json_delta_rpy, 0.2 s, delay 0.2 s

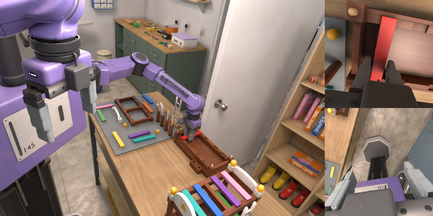R 348 -90 544, 0 0 -100, 0 -100 0, 94. L 435 565 68, 0 0 -100, 84 -55 0, 31. Base. Camera 624 -317 793, -32 78 -54, 90 43 10

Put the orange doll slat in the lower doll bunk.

{"left": {"position": {"x": -4.3, "y": -0.6, "z": 32.0}, "rotation": {"roll": 0.0, "pitch": 0.0, "yaw": 4.5}}}
